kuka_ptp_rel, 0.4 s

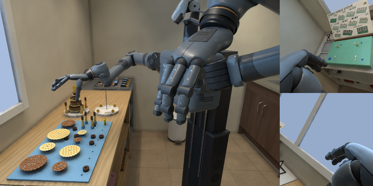R joints 10 89 -27 131 2 -36 97, 580 -240 313, 54 20 -81, 83 -2 55, 96, tips 17 -13 122, 29 106 123, 6 107 125, -18 107 121. L joints 80 139 -62 114 -71 72 -160, 394 441 476, 0 0 -100, -94 -34 0, 96, tips 17 13 122, 29 -106 123, 6 -107 125, -18 -107 121. Torso joints 741. Base. Camera 599 706 596, -38 -87 -30, -92 40 1

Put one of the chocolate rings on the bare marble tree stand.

R: PTP_REL {A1 -2.59, A2 -19.98, A3 8.77, A4 0.21, A5 12.32, A6 -16.32, A7 -21.21}
L: PTP_REL {A1 -0.03, A2 0.06, A3 -0.14, A4 0.16, A5 -0.05, A6 -0.19, A7 0.05}
SET_torso({t1 1.3})
